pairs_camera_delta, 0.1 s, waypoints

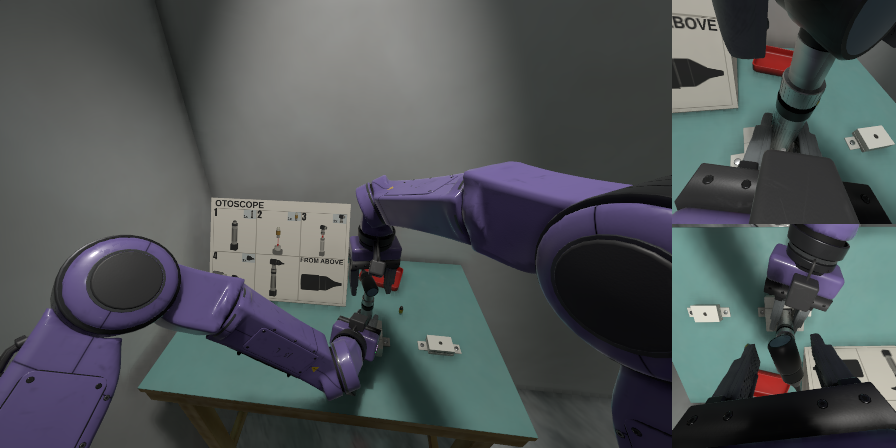R 75 137 561, -1 84 54, -100 4 -7, 64. L 75 234 630, 36 -6 93, 92 21 -34, 30. Camera 615, 0 -84 -54

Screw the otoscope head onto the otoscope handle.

R: position x=-1 y=-23 z=-15 rotation rx=+0.1 ry=-25.3 rz=-16.2 | L: position x=+0 y=+0 z=+0 rotation rx=-0.1 ry=+0.1 rz=+0.2 grip=-10
